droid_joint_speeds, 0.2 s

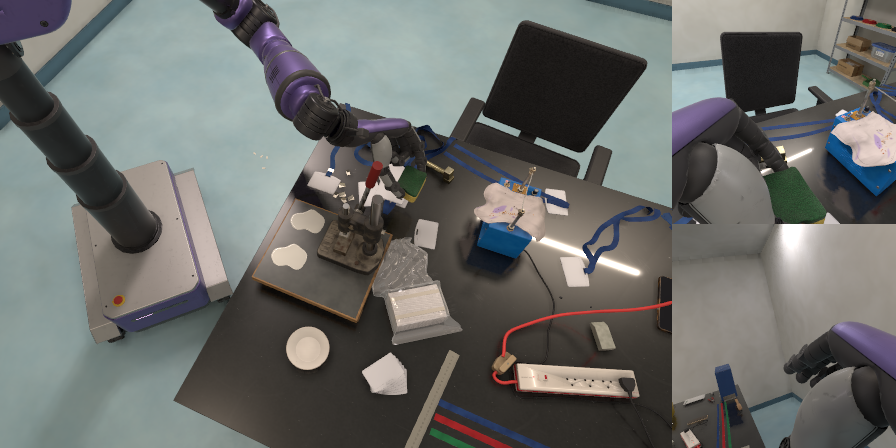R joints 15 24 -26 136 28 -50 58, 632 -15 493, 24 84 -48, 90 -1 43, 168, tips 26 -19 216, 37 182 218, 7 183 219, -22 184 213, -49 181 180. L joints -15 34 16 113 -12 -87 130, 538 889 146, 58 28 -76, 48 -87 4, 51, tips 26 -27 218, 26 -131 220, 11 -76 124, -17 -71 111, -37 -69 100. Torso joints 618. Camera 1115 429 1169, -45 18 -88, 38 93 0

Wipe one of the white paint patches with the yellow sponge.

[-0.01, 0.00, 0.00, -0.01, 0.00, 0.02, -0.01, 0.00, 0.000, 0.000, 0.000, 0.000, 0.000, 0.000, 0.000, 0.000, 0.000, 0.000, 0.000, 0.000, 0.000, 0.000, 0.000, -0.24, -0.13, -0.03, 0.54, -0.13, -0.33, 0.04, 0.79, 0.000, 0.000, 0.000, 0.000, 0.000, 0.000, 0.000, -0.001, 0.006, 0.000, 0.001, 0.008, 0.000, 0.000, 0.000, 0.007]
